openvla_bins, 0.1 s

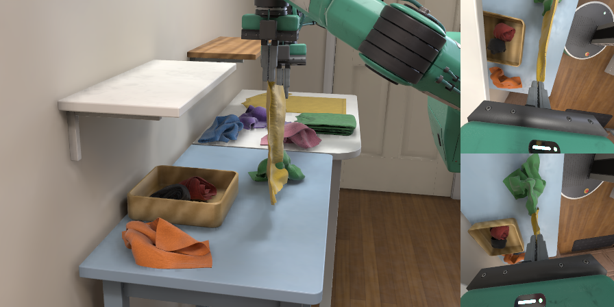R 132 -149 1379, -1 100 1, 99 1 -15, 2. L 80 -162 1137, -2 95 30, 98 8 -18, 2. Base. Camera 1328, 1 -95 -31

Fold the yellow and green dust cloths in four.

122 125 123 135 130 128 0 122 134 124 128 128 128 6 128 128 128
